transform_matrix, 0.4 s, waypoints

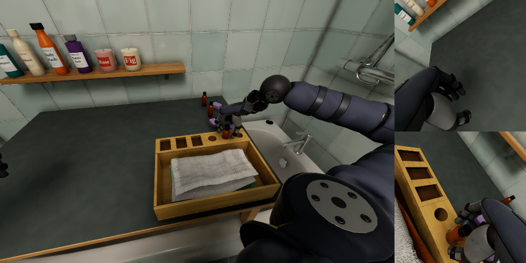R 378 -406 101, 0 5 -100, 99 12 1, 40, tips 14 19 125, 24 74 126, 6 74 125, -10 40 65, -21 39 59. L 501 163 192, 0 1 -100, -97 23 0, 26, tips 14 -26 124, 21 -68 125, 4 -68 125, -13 -68 122, -28 -70 109. Base. Head -39 40. Camera 116 -54 461, 59 -48 -64, -63 -78 0
right matrix: -0.116 0.993 0.004 0.378 0.992 0.116 0.054 -0.406 0.053 0.010 -0.999 0.101; gripper: 0.040; thumb: 0.014 0.019 0.125; index: 0.024 0.074 0.126; middle: 0.006 0.074 0.125; ring: -0.010 0.040 0.065; little: -0.021 0.039 0.059
left matrix: -0.232 -0.973 -0.003 0.501 -0.973 0.232 0.008 0.163 -0.007 0.005 -1.000 0.192; gripper: 0.026; thumb: 0.014 -0.026 0.124; index: 0.021 -0.068 0.125; middle: 0.004 -0.068 0.125; ring: -0.013 -0.068 0.122; little: -0.028 -0.070 0.109
base: 0.000 0.000 0.000
head: -0.681 0.701

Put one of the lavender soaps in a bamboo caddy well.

right matrix: -0.116 0.993 0.011 0.378 0.992 0.115 0.048 -0.406 0.046 0.017 -0.999 0.111; gripper: 0.043; thumb: 0.015 0.017 0.125; index: 0.024 0.076 0.126; middle: 0.006 0.076 0.125; ring: -0.010 0.040 0.066
left gripper: 0.027; thumb: 0.015 -0.027 0.124; index: 0.021 -0.067 0.125; middle: 0.004 -0.067 0.125; ring: -0.013 -0.067 0.122; little: -0.027 -0.070 0.109
base: 0.000 0.000 0.001
